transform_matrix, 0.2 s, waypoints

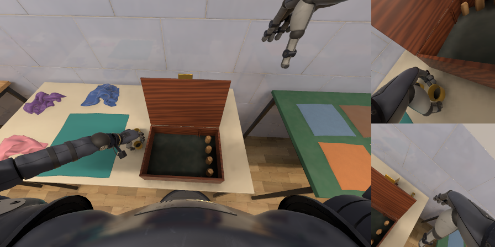R 444 -219 537, 0 0 -100, 100 0 0, 96, tips 15 -12 123, 21 106 124, 4 106 125, -13 107 122, -28 104 102. L 418 268 27, 0 0 -100, -80 61 0, 47, tips 15 -16 125, 23 -78 126, 6 -78 125, -10 -40 66, -22 -39 60. Base. Head 0 57. Camera 120 0 705, 54 0 -84, 0 -100 0
right matrix: 0.001 1.000 -0.001 0.444 1.000 -0.001 0.001 -0.219 0.001 -0.001 -1.000 0.537; gripper: 0.096; thumb: 0.015 -0.012 0.123; index: 0.021 0.106 0.124; middle: 0.004 0.106 0.125; ring: -0.013 0.107 0.122; little: -0.028 0.104 0.102
left matrix: -0.606 -0.796 -0.002 0.418 -0.796 0.606 -0.002 0.268 0.003 0.000 -1.000 0.027; gripper: 0.047; thumb: 0.015 -0.016 0.125; index: 0.023 -0.078 0.126; middle: 0.006 -0.078 0.125; ring: -0.010 -0.040 0.066; little: -0.022 -0.039 0.060
base: 0.000 0.000 0.000
head: -0.001 0.999

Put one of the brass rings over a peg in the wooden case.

left matrix: -0.595 -0.804 -0.005 0.418 -0.804 0.595 -0.001 0.268 0.004 0.003 -1.000 0.027; gripper: 0.039; thumb: 0.015 -0.020 0.125; index: 0.023 -0.073 0.126; middle: 0.006 -0.073 0.125; ring: -0.010 -0.040 0.067; little: -0.021 -0.039 0.059
head: 0.009 1.002
